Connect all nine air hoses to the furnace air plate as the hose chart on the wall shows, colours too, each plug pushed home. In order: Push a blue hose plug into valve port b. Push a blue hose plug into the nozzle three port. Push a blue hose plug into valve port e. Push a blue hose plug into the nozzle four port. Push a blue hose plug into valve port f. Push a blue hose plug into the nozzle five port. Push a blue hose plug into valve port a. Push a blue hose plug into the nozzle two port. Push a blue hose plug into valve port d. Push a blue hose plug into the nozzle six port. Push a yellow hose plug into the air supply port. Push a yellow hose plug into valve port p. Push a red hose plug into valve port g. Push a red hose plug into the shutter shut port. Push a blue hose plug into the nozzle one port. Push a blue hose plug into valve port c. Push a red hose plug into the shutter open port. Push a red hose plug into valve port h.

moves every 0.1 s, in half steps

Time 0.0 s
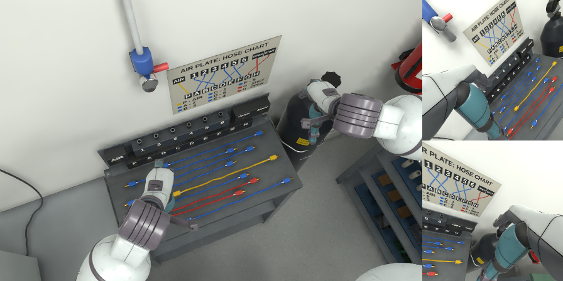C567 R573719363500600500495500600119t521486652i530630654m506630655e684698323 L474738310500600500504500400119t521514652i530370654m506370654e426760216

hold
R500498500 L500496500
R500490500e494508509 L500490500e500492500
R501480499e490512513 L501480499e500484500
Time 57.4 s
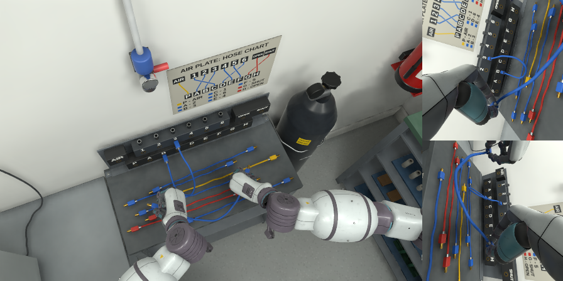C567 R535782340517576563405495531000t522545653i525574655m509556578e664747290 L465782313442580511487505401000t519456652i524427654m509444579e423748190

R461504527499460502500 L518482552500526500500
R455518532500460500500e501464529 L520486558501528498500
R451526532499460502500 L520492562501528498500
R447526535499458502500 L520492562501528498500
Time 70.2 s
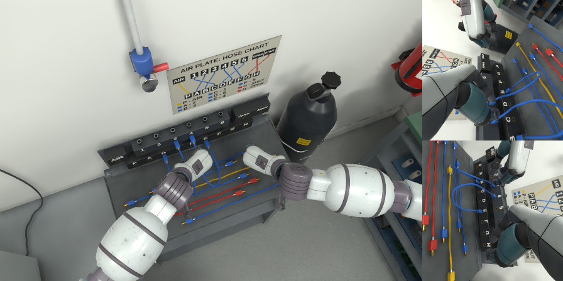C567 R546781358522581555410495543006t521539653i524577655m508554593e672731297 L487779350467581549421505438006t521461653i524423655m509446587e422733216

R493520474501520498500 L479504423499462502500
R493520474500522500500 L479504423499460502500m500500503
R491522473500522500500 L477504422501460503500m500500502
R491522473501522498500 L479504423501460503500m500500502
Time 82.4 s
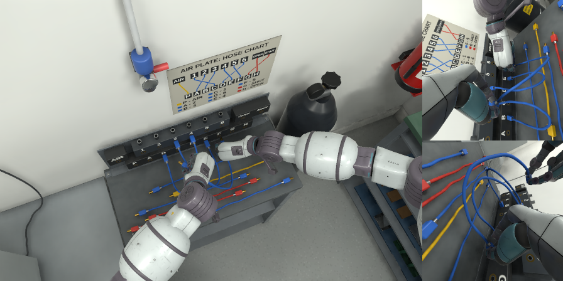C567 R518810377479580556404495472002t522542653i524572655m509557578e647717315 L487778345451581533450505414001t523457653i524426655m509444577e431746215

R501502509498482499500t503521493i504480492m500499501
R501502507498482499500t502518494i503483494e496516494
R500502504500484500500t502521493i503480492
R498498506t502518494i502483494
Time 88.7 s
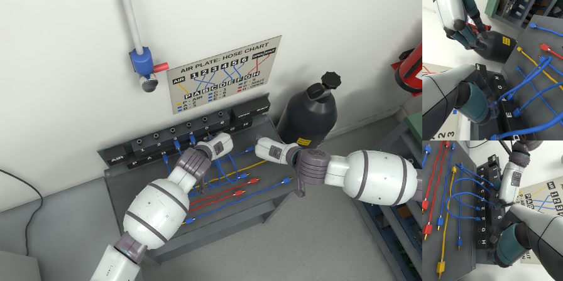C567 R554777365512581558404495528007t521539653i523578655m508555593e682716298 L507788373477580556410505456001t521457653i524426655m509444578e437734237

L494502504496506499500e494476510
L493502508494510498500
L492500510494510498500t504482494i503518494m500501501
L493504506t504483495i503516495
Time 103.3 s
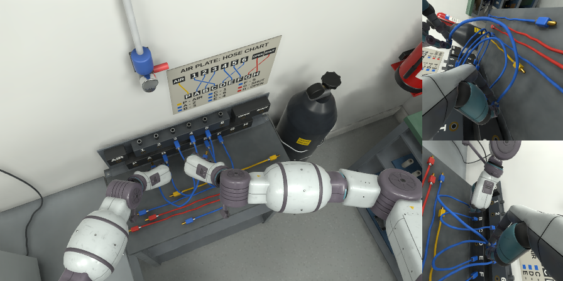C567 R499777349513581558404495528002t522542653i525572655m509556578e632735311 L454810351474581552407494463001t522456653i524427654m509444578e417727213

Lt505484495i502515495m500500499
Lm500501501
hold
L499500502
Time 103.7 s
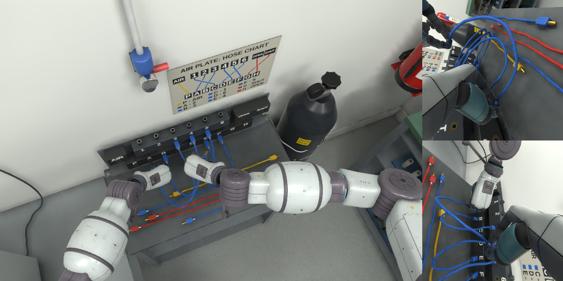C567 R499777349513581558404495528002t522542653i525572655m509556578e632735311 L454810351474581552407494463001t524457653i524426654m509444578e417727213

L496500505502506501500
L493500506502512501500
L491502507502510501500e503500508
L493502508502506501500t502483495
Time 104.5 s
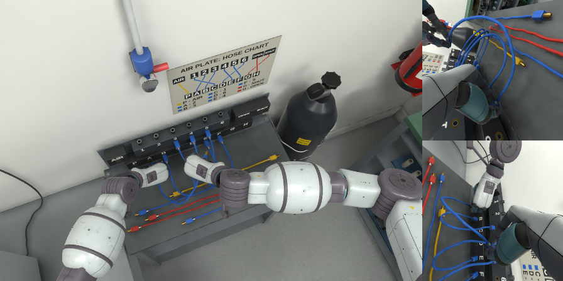C567 R499777349513581558404495528002t522542653i525572655m509556578e632735311 L452811354477580555405494470001t524457653i524426655m509444578e419728215

L494500510500502500500
L493500512t501480493i503520493m500500501
L491500516t501476491i504523491
L491502516t502472489i505527489
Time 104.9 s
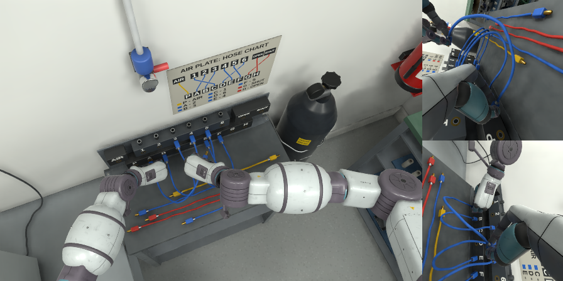C567 R499777349513581558404495528002t522542653i525572655m509556578e632734311 L452811356478580555405494471001t524457653i524426655m509444578e420728217

L490500515t503468486i506532485
L489500517t503465484i507535483
L488502519t502465484
L487504523501500503500
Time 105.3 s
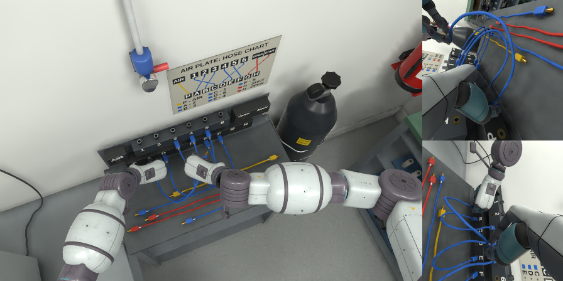C567 R499777349513581558404495528002t522542653i525572655m509556578e632734311 L451810357478581555404494471000t525456653i524426654m509444579e421729218

L499504502500500500500
hold
L501502498
hold
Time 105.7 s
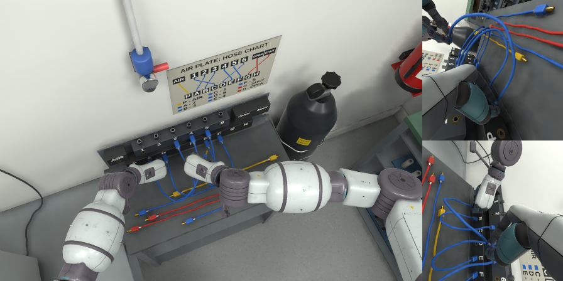C567 R499777350513581558404495528002t522542653i525572655m509556578e632734311 L451811357478581555404494471000t523456653i524426654m509444579e420729217

L500500500
hold
Lt503468486i506532485
Lt503474490i505526490m500499498
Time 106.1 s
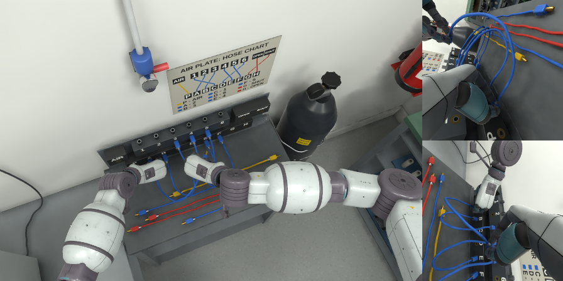C567 R499777349513581558404495528002t522542653i525572655m509556578e632734311 L451811357478581555405494471000t523456653i524426655m509444579e420729217

Lt501481493i503519493
L501500498501500503500t501489496i501512496
Lt499497499i498504498m500501501
L501496498t500501500i499500500m500501502
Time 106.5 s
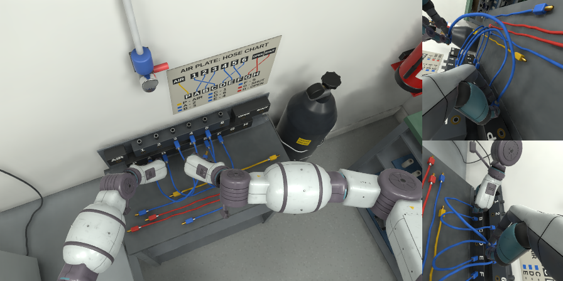C567 R499777349513581558404495528002t522542653i525572655m509556578e632735311 L451811357477580556405493471002t523457653i525425655m509444577e420729217

L500492494500502500500
L503484488i499500500
R500498500500498500500 L506472481t500501500i500500499
R501498498500494500500 L511458472t500502500i500499499
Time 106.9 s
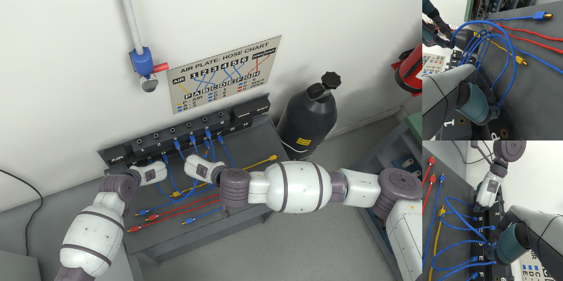C567 R499777350512581558404495527002t522542653i525572655m509556578e632734311 L452806354477580556404493471003t523458653i524424655m509444579e418727215

R503498499500488500500 L515446463t500503500m500500502
R503500499500482500500 L516436455t499503500i500499500m500501506e464458460
R501500498500476500500 L517428447500498500500m500503507e462452455
R497502497500472500500 L515426446501494498500m500501508e464456451
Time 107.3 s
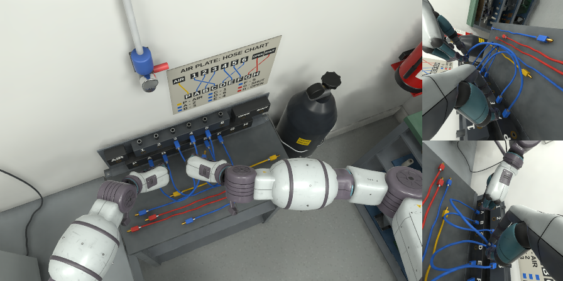C567 R498777349504580559401495513002t522542653i525572655m509556578e636732311 L455792344476579556405493470006t522461653i524423654m509447585e411719207

R491506494497472501500t504520494i503481493m500500501 L508440443499488497500m500499505
R480508490497474501500t504523492i504477491 L496452447500482496500m500499505
R467504485500476500500t504527490i504474489 L483464450501476496500
R461508480500478500500t504529489i504472488 L474478451502470494500m500500503
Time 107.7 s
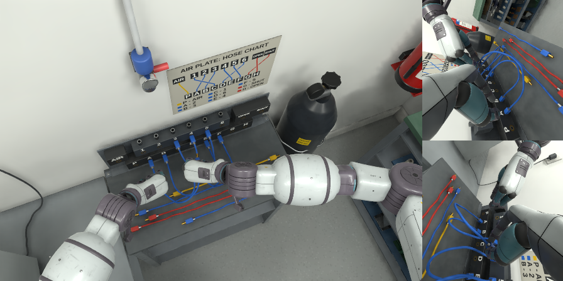C567 R493778346493580559400495495000t522543652i530571655m509556579e637728313 L454783333470580553410495456006t522461653i524423654m509446591e405713195

R457510478497480501500t504522492i500478491m500501499 L471488449504464495500m500500503
R454508480497482501500t505516495i497482493 L470490451504462495500m500500502
R454508480500482500500t507516495i501483494 L469490453504464495500
R454510480500482500500e468486511 L467490452503464497500
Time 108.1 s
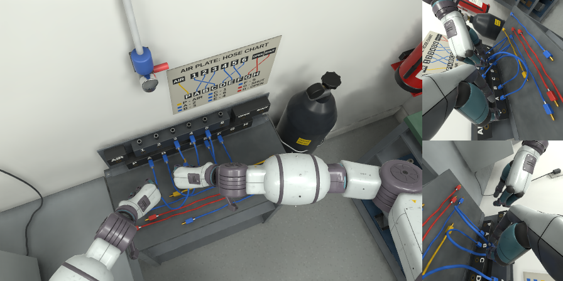C567 R483780342485581557402495482002t522542653i524572655m509557578e631727315 L447781323460580545425500434006t522461653i524423654m509446593e403715182

R454510480500480500500i502483494m500499501 L467490452503462497500
R455510484500480500500 L468490455503462497500
R456512491497484501500t503519494i503480493 L471492460503468497500
R460512510497488501500t503517495i503482494 L477492467503474497500
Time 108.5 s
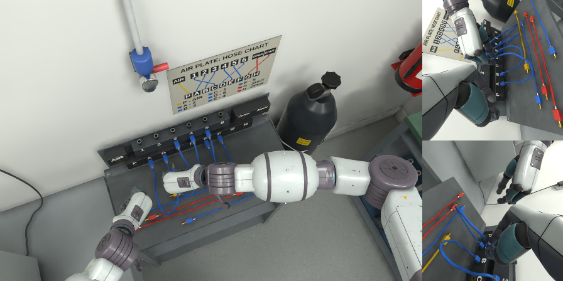C567 R473782339478581555405495470001t523542653i524572655m509556579e623724317 L440779313452580536443503418006t522461653i524423654m509446593e403717172

R461512527500490500500t503519493i504480492 L484494476501480498500
R466516542500492500500t503517495i503483494 L489498485500486500500
R470514553 L494498493
R478514556t503521493i503479492 L499500497500498500500
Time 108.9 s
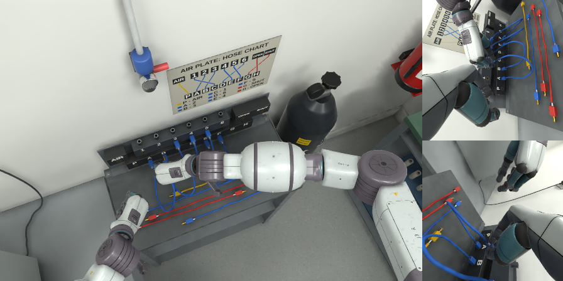C567 R467786348476581553406495465002t523542653i525572655m509556579e615721319 L438778310450580533450504413006t522461653i524423654m509446593e403717168

R481508546t504526491i504475490
R488504534t504527490i504473489
R493504519t503524492i503477491
R496502511t503519493i501480492m500500499
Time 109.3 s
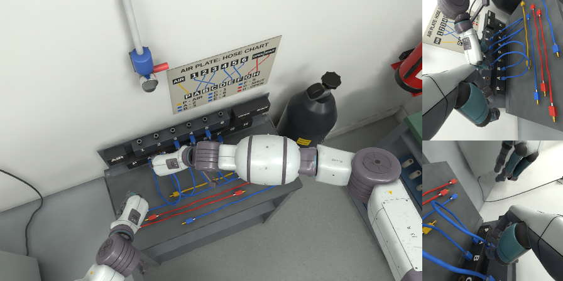C567 R464787355476581553406495465001t521543653i527572655m509556579e610719319 L438778310450580532450504413006t522461653i524423654m509446593e403717168

Rt505516495i498483493
Ri501484494
hold
Rm500500501
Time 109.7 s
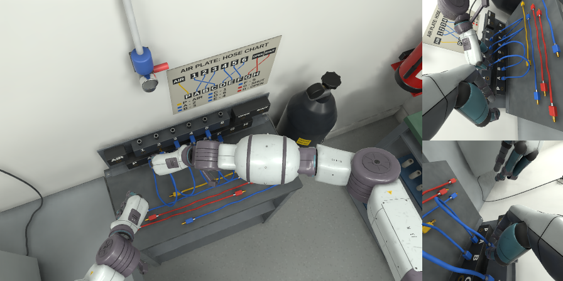C567 R464787355476581553406495465002t522541653i524572655m509556578e610718320 L438778310450580532450504413006t522461653i524423654m509446593e403717168

hold
hold
hold
hold
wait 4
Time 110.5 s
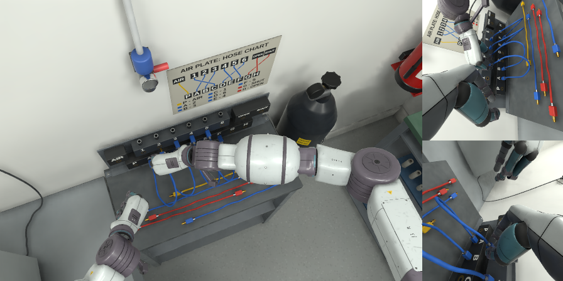C567 R464787355476581553406495465002t523541653i524572655m509556579e610718319 L438778310450580532450504413006t522461653i524423654m509446593e403717168

hold
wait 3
R499502502500498500500
R500502504496490499500e494470510
R501500509496488499500
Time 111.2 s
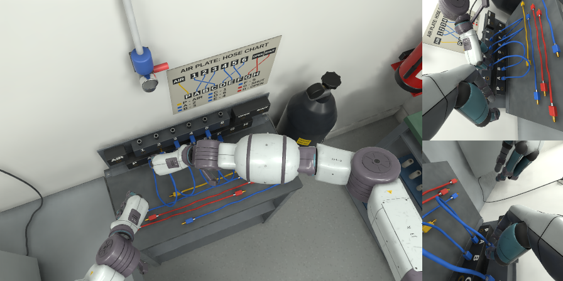C567 R464787355474581552407495463002t523541653i524572655m509556579e610716320 L438778310450580532450504413006t522461653i524423654m509446593e403717168

R501496513t503519494i503483494
R499504508t503523492i504479492
R499500508t503518494i503483494m500500499e492490503
R496498509i502484494
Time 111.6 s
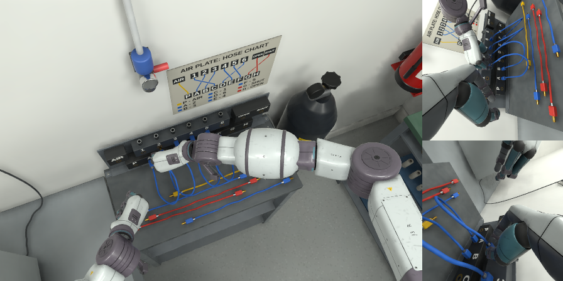C567 R464787357473582551408495460001t522542653i525572655m509556579e608713321 L438778310450580532450504413006t522461653i524423654m509446593e403717168

R496498511
R497502512t503518494i503482494
R499500514t503522492i504478492m500500501
R497500518t503526490i504475489
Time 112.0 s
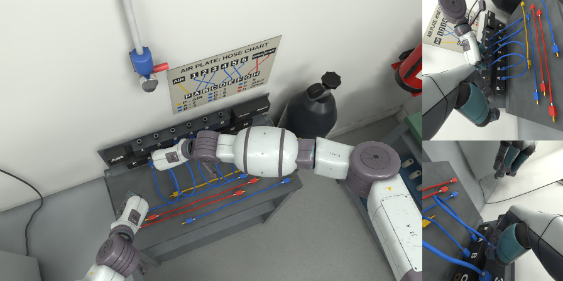C567 R463787359473582551409495460001t523542653i525572655m509556578e607712321 L438778310450580533450504413006t522461653i524423654m509446593e403717168

R495502517500500500500t504530488i505471487
R497502518t505533486i507468485
R498502521t505536484i507465483
R497502525
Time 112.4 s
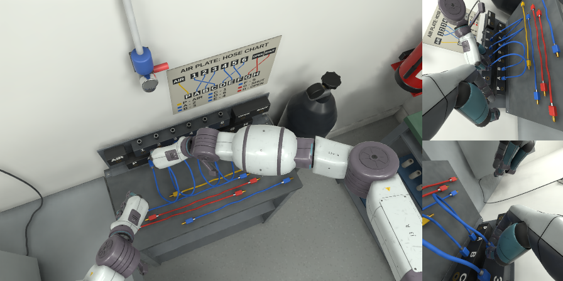C567 R463787360473582550409495459001t523543653i524572655m509556579e606712321 L438778310450580533450504413006t522461653i524423654m509446593e403717168

R495502528
R499504504500500500500t503535485i507464482
R502504501
hold
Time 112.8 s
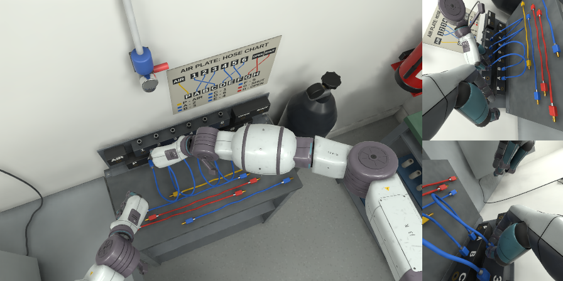C567 R462787361473583550409495459001t522543653i524572655m509556579e606712321 L438778310450580533450504413006t522461653i524423654m509446593e403717169

hold
hold
hold
R504500501t504533486i507465483
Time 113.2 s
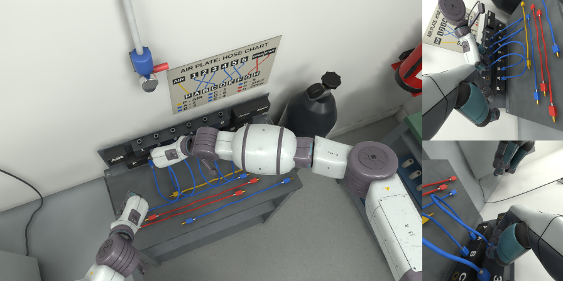C567 R462787361473582550409495459001t522543653i524572655m509556579e606712321 L438778310450580532450504413006t522461653i524423654m509446593e403717168

R504500501502500501500t502517495i503483494
R504500500t500499500i500499500
R506494496i500501500
R506488491t500499500
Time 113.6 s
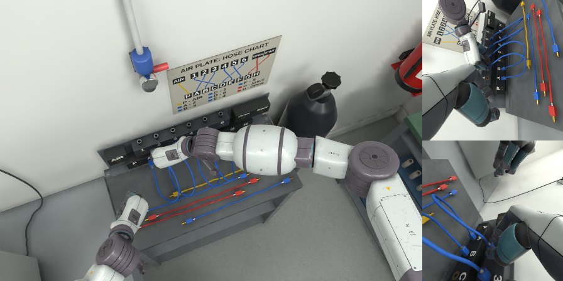C567 R463787360473582550409495459003t522541653i524575656m509556579e607712321 L438778310450580532450504413006t522461653i524423654m509446593e403717168

R510476485t500499500i500499499
R516468476500504500500t500498500i500499499 L503500499500498500500
R528466468500508500500t501497500i500502499 L503504497500496500500
R537470461501514498500t500498500m500501504 L506508496500492500500
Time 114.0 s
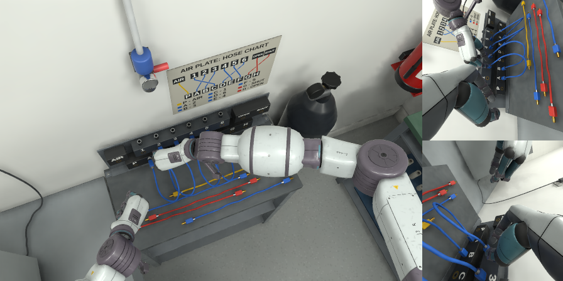C567 R466781356474582551408495462005t522540653i524575655m509556579e613711322 L438778310450580532451504413006t522461653i524423654m509446593e404718169

R549478459501522498500m500500506 L509512493500488500500
R558486458500530500500m500496507 L512514492500484500500
R567498458500536500500m499498508 L514518491500480500500
R568502458500538500500m499501505 L516518491502478501500
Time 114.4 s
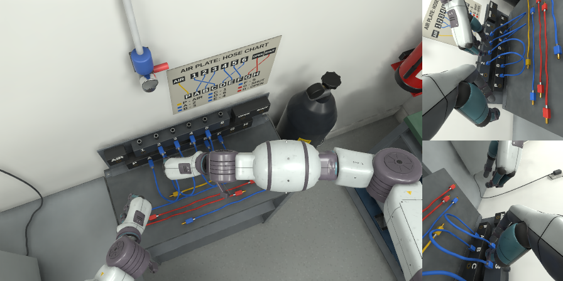C567 R479778347485582555402495481005t522539653i524577654m509553587e625720319 L440781308447581526461504408006t522461653i524423654m509446593e405722170

R568504458501540498500m499502505 L517520490500478500500
R568506458503540499500i500501500m500500503e536544476 L515520489499478502500
R568504460503540499500m500500502 L514520491499480502500
R568506460501540498500m500500502 L515522489500480500500
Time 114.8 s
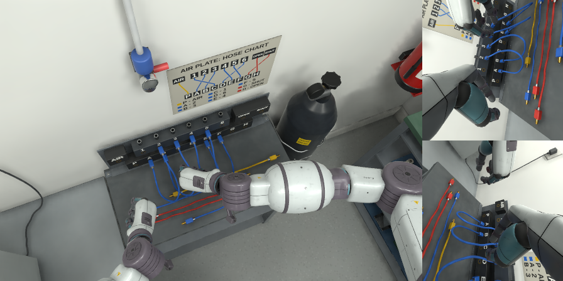C567 R494778339501582558401495509006t522539653i524577654m508554592e634729313 L443786305444581518476504403006t522461653i524423654m509446593e409730173

R568506458501540498500 L515520489500478500500
R569508461501540496500 L515520489499478502500
R570514466501538496500 L514520491499478502500
R567518473501538496500 L516520491500478500500
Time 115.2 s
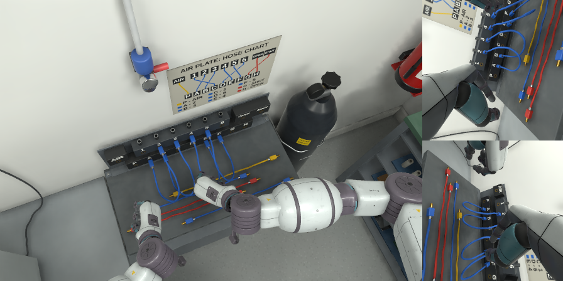C567 R509780331517582555407495536007t522539653i524578654m508555593e639737308 L446790303442581509491504400006t522461653i524423654m509446593e413737176

R566528481501540498500e508528480 L517524490500480500500
R565534489501540496500 L518524488499480502500
R565542498501540496500 L516524487499478502500
R566546503501540496500 L516526487500478500500
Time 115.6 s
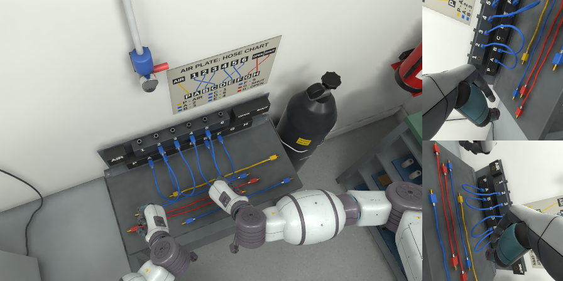C567 R524786329532581549421494561007t522539653i524578654m508555593e642743303 L449795300441581500507504400006t522461653i524423654m509446593e418744179

R567550505501540498500 L516524487500478500500e523530518
R567550505499540497500 L516524487499478502500e524528520
R566548507500538496500 L518524488499480502500
R565548509501538496500e508520480 L518526488499480502500
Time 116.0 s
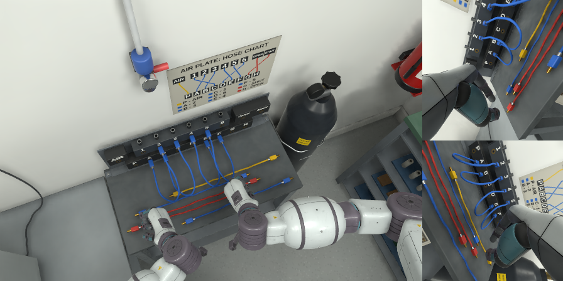C567 R538795330544581538441495581007t522539653i524578654m508555593e645749298 L453800297442581491522505403006t522461653i524423654m509446593e423750182

R559556509501534496500e507522481 L514534491500482500500
R549560511501530498500e504522480 L510542497500484500500
R532564517499522497500e497522481 L503552508500488500500
R515562527501514498500e490518487 L496552520499492502500
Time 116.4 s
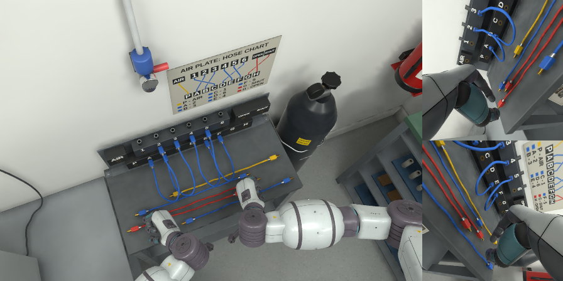C567 R549807332552581527460495592007t522539653i524578654m508555593e646753294 L455808296444581484533505406006t522461653i524423654m509446593e429756185

R498558536e483514495 L488552536
R485544548500502500500e475506503 L481540553
R474520561e470496511 L474520565503500499500
R471510562e466494514 L472508569
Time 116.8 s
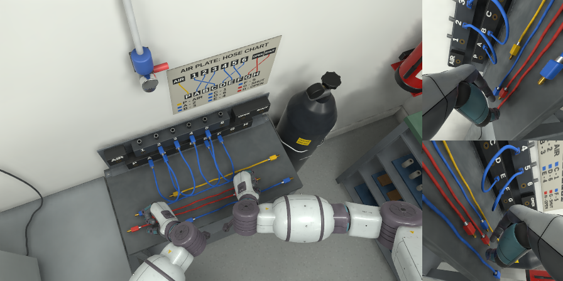C567 R546816342554580526463495593007t522539653i524578654m508555593e641755294 L451816306444581483535504406006t522461653i524423654m509446593e433759192

R467506551e464496514 L475504561
R463500539 L480500550
R464498520 L487498533
R468500504 L493498519
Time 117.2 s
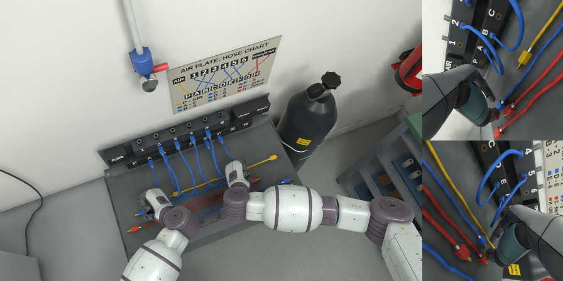C567 R539816350554580525463495593007t522539653i524578654m508555593e633754296 L447817316444581483535504407006t522461653i524423654m509446593e435759199

R475500497
R483498495 L499498502
hold
hold
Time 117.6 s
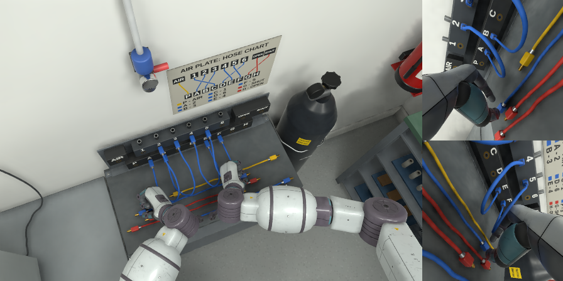C567 R535816350553581526463495593007t522539653i524578654m508555593e630755296 L447817317444581483535505406006t522461653i524423654m509446593e435759199

R500500500
hold
L500502500
R497506501 L500508500499500502500
R495514502499502502500 L502516501499498502500
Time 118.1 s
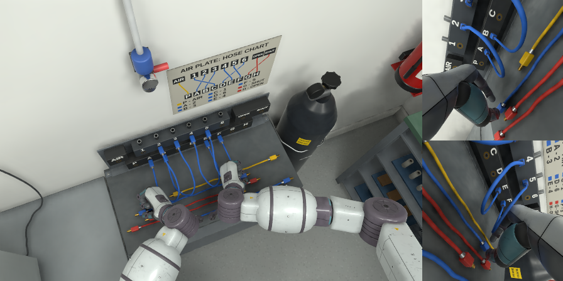C567 R535817350553581526463495593007t522539653i524578654m508555593e630755296 L447817317444581483535505406006t522461653i524423654m509446593e435759199

R495516502 L501516503
R499512502 L498510506
R500508500 L496504509
R501506498 L496502509
